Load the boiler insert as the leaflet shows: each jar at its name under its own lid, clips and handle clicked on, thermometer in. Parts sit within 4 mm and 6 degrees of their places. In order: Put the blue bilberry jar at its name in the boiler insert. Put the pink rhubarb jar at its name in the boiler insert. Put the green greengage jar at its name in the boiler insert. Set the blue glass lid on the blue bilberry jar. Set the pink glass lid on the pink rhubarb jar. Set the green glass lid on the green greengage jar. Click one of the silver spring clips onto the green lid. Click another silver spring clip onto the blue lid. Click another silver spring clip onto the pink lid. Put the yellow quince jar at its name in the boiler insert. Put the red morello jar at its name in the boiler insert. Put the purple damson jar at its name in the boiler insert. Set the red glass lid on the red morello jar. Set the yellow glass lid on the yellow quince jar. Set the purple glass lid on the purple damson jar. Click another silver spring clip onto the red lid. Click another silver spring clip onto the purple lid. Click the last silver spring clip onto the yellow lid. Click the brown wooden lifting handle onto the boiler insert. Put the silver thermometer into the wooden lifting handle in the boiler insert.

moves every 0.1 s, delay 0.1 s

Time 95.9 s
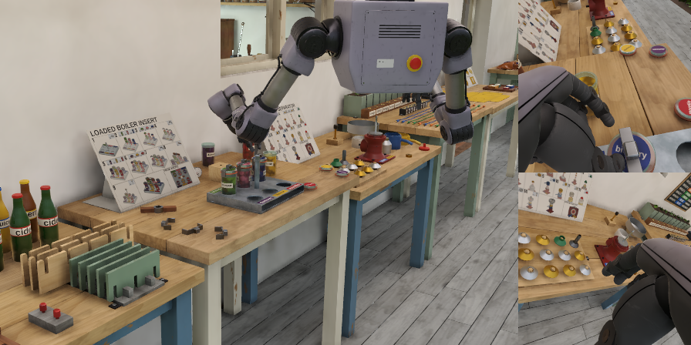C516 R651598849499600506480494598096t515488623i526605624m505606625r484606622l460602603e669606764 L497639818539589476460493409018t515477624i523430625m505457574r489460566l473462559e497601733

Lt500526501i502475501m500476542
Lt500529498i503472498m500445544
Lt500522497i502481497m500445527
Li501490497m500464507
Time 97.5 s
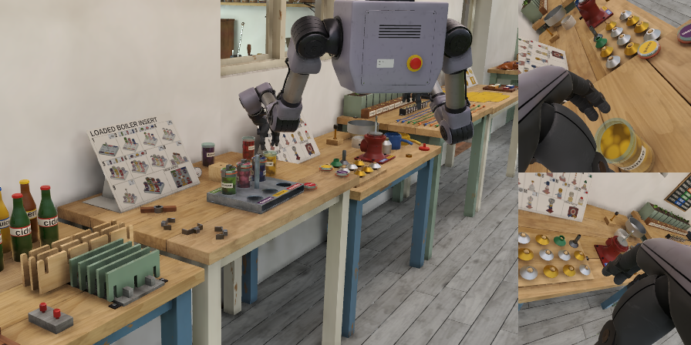C516 R651598849499600506480494598096t515488623i526605624m505606625r484606622l460602603e669606764 L512644852503600497445500416071t515497624i524411625m505410625r489460566l473462559e522599759

hold
L500501500500500501500
hold
L500500500
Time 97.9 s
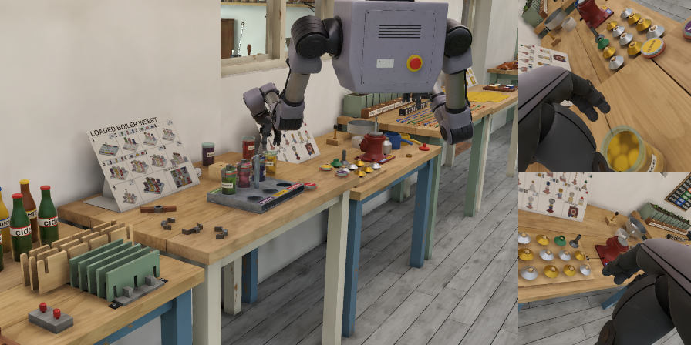C516 R651598849499600506480494598096t515488623i526605624m505606625r484606622l460602603e669606764 L513644855500600500444500417071t515496624i524411625m505410625r489460566l473462559e525598761

hold
L500503500t500498500i500502500m500502500
L500518500t500495500i499506500m500505500
L499532500t500495500
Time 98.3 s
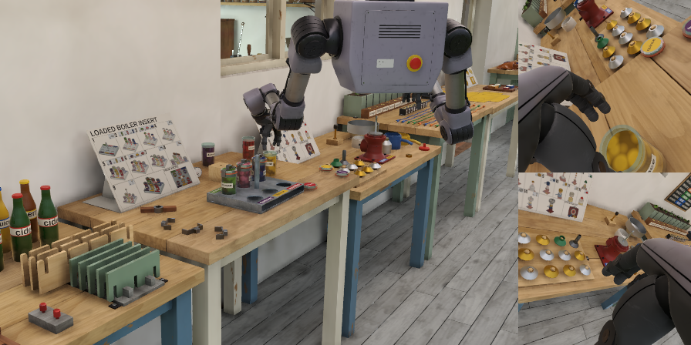C516 R651598849499600506480494598096t515488623i526605624m505606625r484606622l460602603e669606764 L513646855500600500444500417069t515495624i524412625m505411625r489460566l473462559e525598761

L499528499t500495500i499506500m500505500
L500513500t500495500i499505500m500505500
L500505501t500495500i500505500m500505500
Lt500496500i500505500m500505500
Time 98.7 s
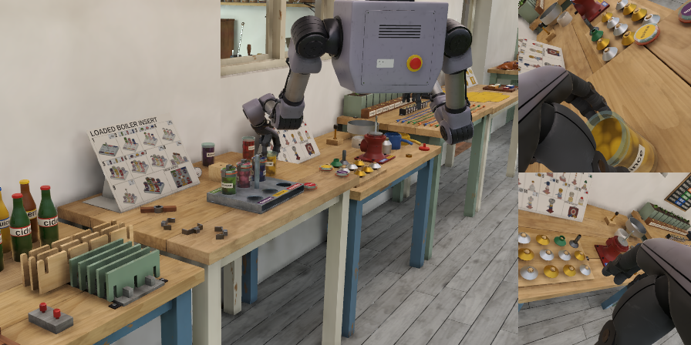C516 R651598849499600506480494598096t515488623i526605624m505606625r484606622l460602603e669606764 L513655855500600500444500417055t515489624i524419625m505418625r489460566l473462559e525597762

Lt500496500i500505500m500505500
Lt500490499
Lt502464491i499517497m500516496r500500498l500500498
Lt506444476i498528492m500527490r500500497
L500500500t507440470i497533490m500531488r500500497l500500497
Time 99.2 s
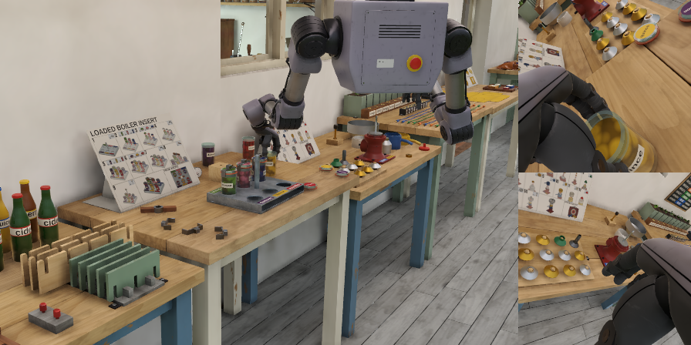C516 R651598849499600506480494598096t515488623i526605624m505606625r484606622l460602603e669606764 L513656855500600500444500417048t515485624i523422625m505421625r489460565l473462558e525597762

Lt509439468i497535488m500534486r500500497
Li497536488r500500497l500500498
Lr500500497l500500498
L500493500t511439467i497535488r500500497l500500498
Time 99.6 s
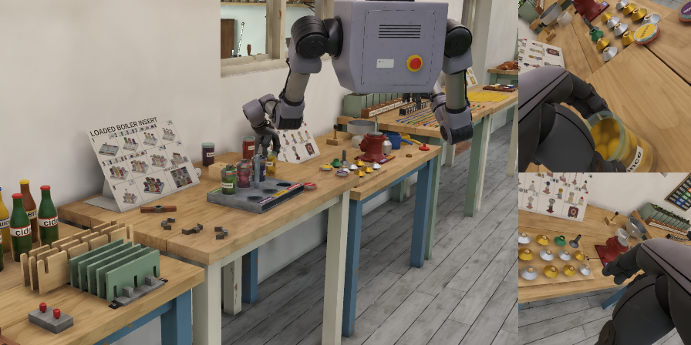C516 R651598849499600506480494598096t515488623i526605624m505606625r484606622l460602603e669606764 L513656855500600500444500417047t513485624i523423625m505422625r489460560l473462555e525597762

L501486497
L510482483500505500500r500499497l500499498
L519481467500511500500
L525486456500513500500
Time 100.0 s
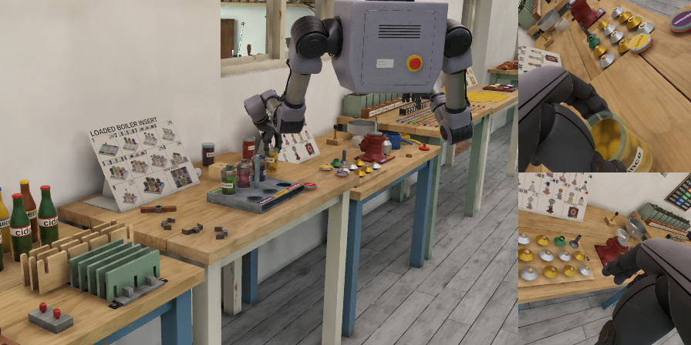C516 R651598849498600506480494598096t515488623i526605624m505606625r484606622l460602603e669606764 L516650849500600500440500420047t513485624i523424625m505422625r488459557l473462553e526600758

L525489454500514500500t511438466r500499499l500499498
L524490452500514499500
L520491452499514499500
L513492450499514500500r500499499l500499500
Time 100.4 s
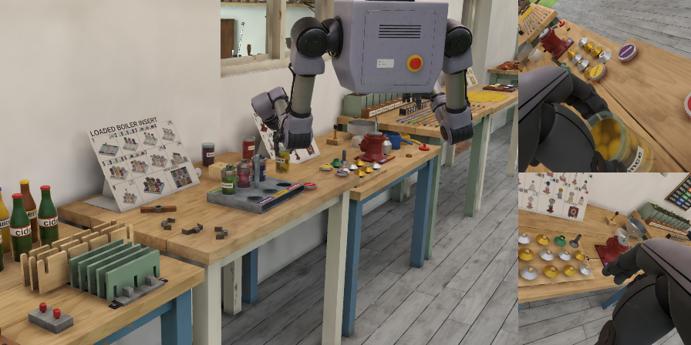C516 R651598849498600506480494598096t515488623i526605624m505606625r484606622l460602603e670606764 L527645826500600501423500436047t513485624i523424625m505422625r488458556l472460551e533611739

L506491448499514499500
L496491448499514499500
L488491448499515500500
L480492450499514500500
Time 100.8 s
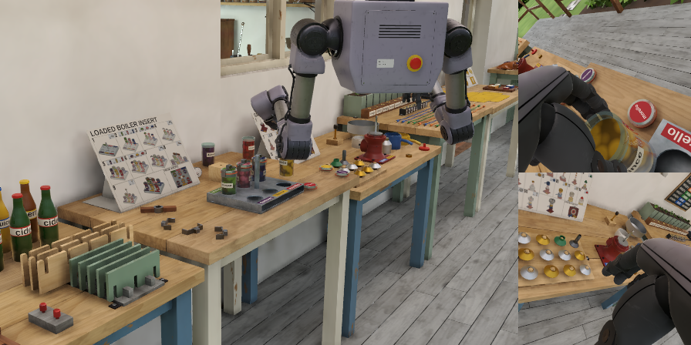C516 R651598849498600506480494598096t515488623i526605624m505606625r484606622l460602603e670606764 L527642806500600501413500451047t514485624i523424625m505422625r488457555l472460551e531614726

L475493452500514499500
L472497453499514499500
L473502456499514499500
L480509467500511499500
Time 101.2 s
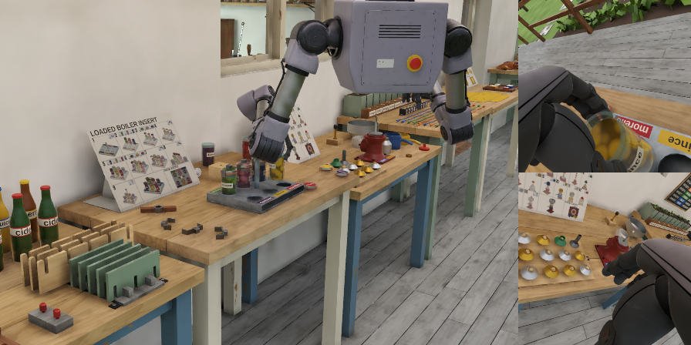C516 R651598849498600506480494598096t515488623i526605624m505606625r484606622l460602603e670606764 L516640783500600500404500473047t514485624i523424625m505422625r488457555l472460551e501607701

L487515479500508500500
L495511491
L498503497499502500500
hold
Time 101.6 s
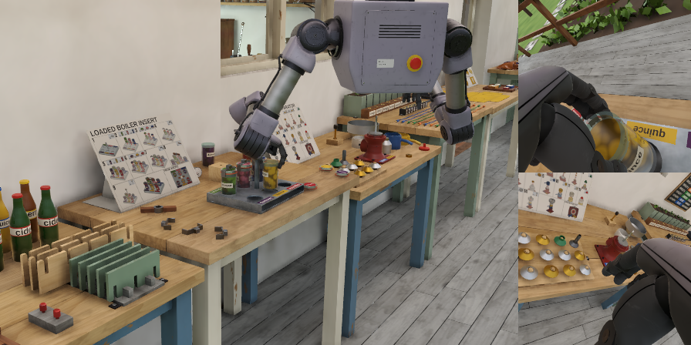C516 R651598849499600506480494598096t515488623i526605624m505606625r484606622l460602603e669606764 L512645777500600500402500480047t514485624i523424625m505422625r488457555l472460551e497604696

L499498501500500500500
Lt512438465m500532486
L500499500
hold
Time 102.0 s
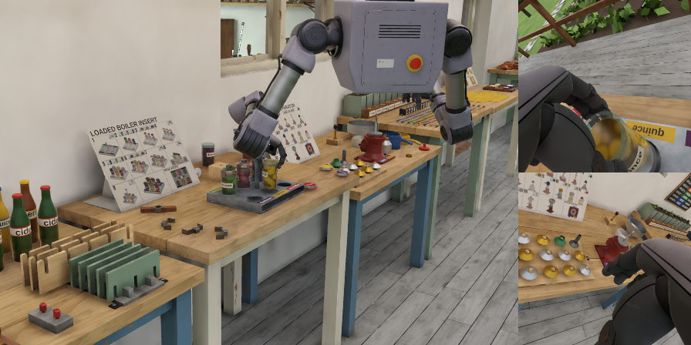C516 R651598849499600506480494598096t515488623i526605624m505606625r484606622l460602603e669606764 L512645777500600500402500480047t516485625i523424625m505423625r488457555l472460551e496604696

hold
L500499501
hold
hold
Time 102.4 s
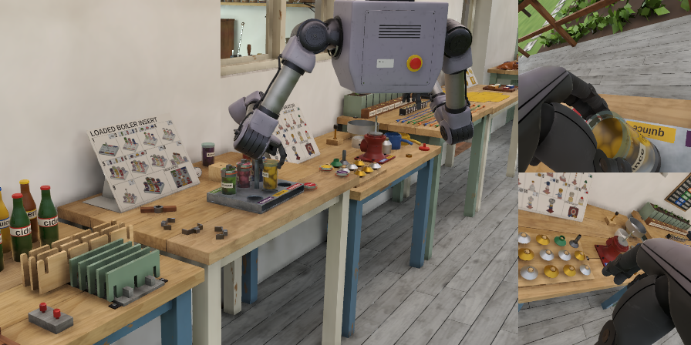C516 R651598849499600506480494598096t515488623i526605624m505606625r484606622l460602603e669606764 L512645777500600500402500480047t519485625i523424625m505423625r488457555l472460551e497604696

L500499500t506437466m500531487
hold
hold
L500502501500500501500
L501507501
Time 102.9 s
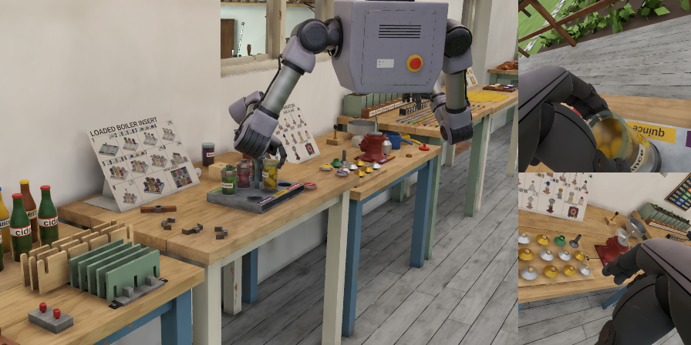C516 R651598849499600506480494598096t515488623i526605624m505606625r484606622l460602603e669606764 L512645777500600500402500480047t517485625i523424625m505423625r488457555l472460551e497604697

L501514501501500501500
L500518500
L500515500
L500510500
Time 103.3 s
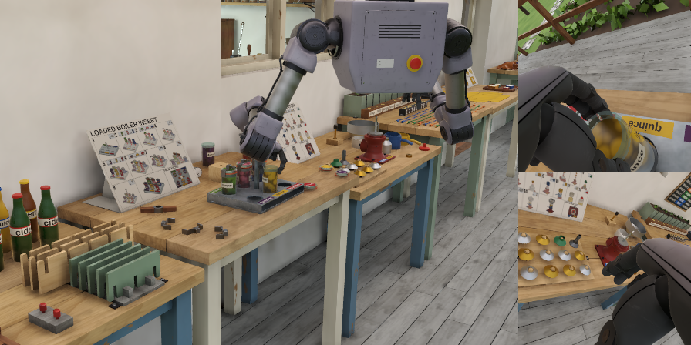C516 R651598849499600506480494598096t515488623i526605624m505606625r484606622l460602603e669606764 L512651778499600501402499480047t517485625i523424625m505423625r488457555l472460551e502607697

L500505500
Lt506437466i497534489
hold
hold
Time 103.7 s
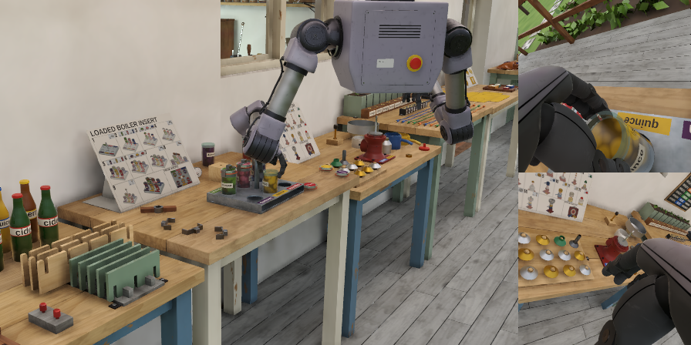C516 R651598849499600506480494598096t515488623i526605624m505606625r484606622l460602603e669606764 L513654778499600501402499480047t516485625i523424625m505423625r488457555l472460551e503608697

Lt506448479i498526493m500525491
Lt503481497i499509499m500509498
Lt502500500i500499500m500501500
L500499500t502501500m500501500
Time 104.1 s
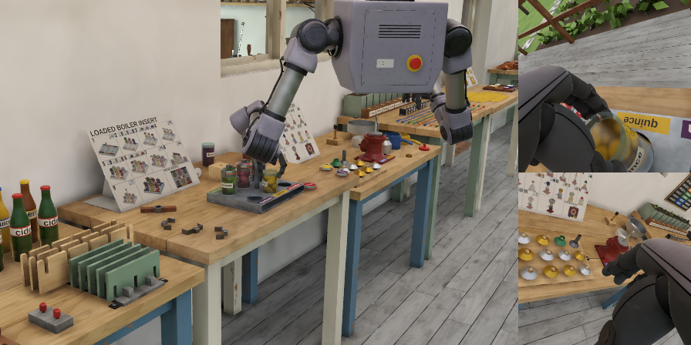C516 R651598849499600506480494598096t515488623i526605624m505606625r484606622l460602603e669606764 L512653778499600501402499480048t514486624i523423625m505422625r488457555l472460551e503607697

Lt501500500i500499500m500499500
L500497500i500499500
L501486500t500501500i500497500m500497500
L499474501500499500500t500503499i501494500m500494500r500501503l500501502
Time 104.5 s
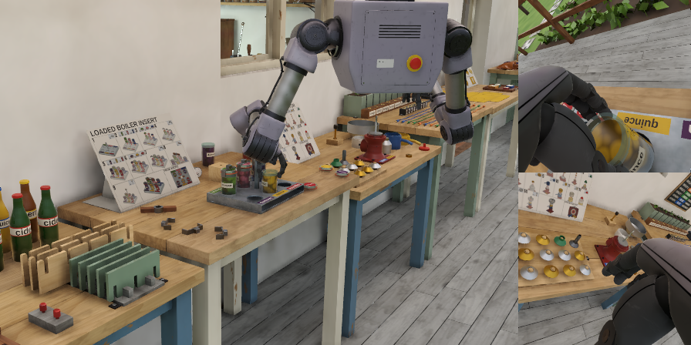C516 R651598849499600506480494598096t515488623i526605624m505606625r484606622l460602603e669606764 L512653778499600501402499480053t515489625i523422626m505421626r488457555l472460551e503607697

L492468504500492500500t500506499i501491500m500491499r500501505l500501504
L484469509500485500500t500506500i501490500m500490500r500501505l500501504
L476478514500481499500t500505500i501491500m500491500r500501506l500501505
L470488519500481499500i500496500m500496500r500501505
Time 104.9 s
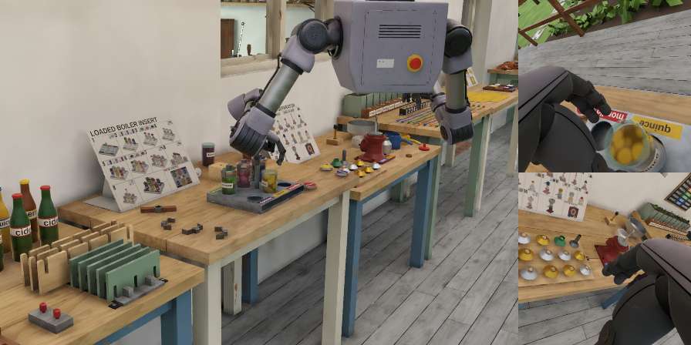C516 R651598849498600506480494598096t515488623i526605624m505606625r484606622l460602603e670606764 L508639780498600501406498466070t515496624i524411626m505410625r488459560l473461555e487598695

L467496521500481499500r500501504l500501503
L468499524500481500500t500500501i500502500m500502500l500501502
L471500528500481500500i500502500m500503500r500500501
L475501531501481500500t500499500i500502500r500500501
